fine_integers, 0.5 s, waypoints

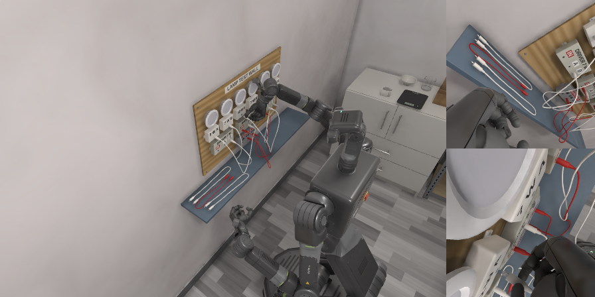R 579 -152 1174, 34 78 -53, 8 -58 -81, 0, tips 20 36 106, 19 56 108, 7 45 63, -10 43 55, -22 42 51. L 314 204 1009, 7 -100 -6, -94 -9 32, 9, tips 18 -30 106, 17 -65 108, 6 -43 74, -10 -40 66, -21 -39 60. Base. Camera -183 877 2149, 50 -54 -68, -77 -64 -5
57936,-15188,117379,-21545,1054,-4208,0,2016,3582,10649,1854,5552,10821,661,4483,6262,-983,4344,5524,-2213,4169,5082,31430,20363,100912,14417,-9528,9933,932,1797,-2962,10614,1746,-6471,10809,604,-4318,7355,-1000,-4024,6595,-2138,-3929,5967,0,0,0

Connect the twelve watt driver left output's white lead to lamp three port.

57881,-15380,117621,-20810,-519,-4174,0,2062,4496,10198,2062,4642,10296,658,4483,6274,-1016,4339,5525,-2215,4162,5111,31428,20345,100916,14417,-9538,9942,952,1807,-2893,10618,1749,-6491,10727,576,-4343,7387,-1006,-4042,6600,-2110,-3926,5968,9,0,1
